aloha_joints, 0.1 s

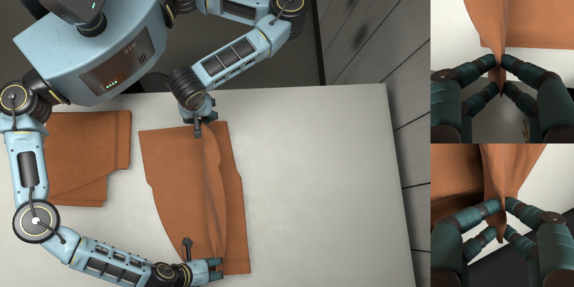R joints 91 34 -111 64 -52 40 135, 661 -144 90, 34 52 -78, 43 65 62, 0, tips 18 -9 129, 19 8 132, -19 4 131, -19 -14 129. L joints 97 35 -82 131 -81 100 -28, 319 85 205, 6 8 -99, -55 -83 -10, 0, tips 18 4 130, 19 -13 130, -19 -9 131, -19 7 131. Torso joints 649. Base. Camera 574 -74 1188, -17 14 -98, 64 76 0
[1.696, 0.615, -1.434, 2.278, -1.408, 1.751, -0.482, 0.00, 0.018, 0.004, 0.130, 0.019, -0.013, 0.130, -0.019, -0.009, 0.131, -0.019, 0.007, 0.131, 1.594, 0.596, -1.944, 1.110, -0.904, 0.706, 2.349, 0.00, 0.018, -0.009, 0.129, 0.019, 0.008, 0.132, -0.019, 0.004, 0.131, -0.019, -0.014, 0.129, 0.649, 0.000, 0.000, 0.000]

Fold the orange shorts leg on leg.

[1.690, 0.717, -1.428, 2.305, -1.407, 1.766, -0.527, 0.00, 0.019, -0.019, 0.115, 0.019, 0.021, 0.108, -0.019, 0.025, 0.106, -0.019, -0.027, 0.105, 1.563, 0.464, -1.916, 0.974, -0.886, 0.732, 2.330, 0.00, 0.018, 0.013, 0.117, 0.019, -0.028, 0.105, -0.019, -0.030, 0.104, -0.019, 0.019, 0.109, 0.649, -0.007, -0.012, -0.020]
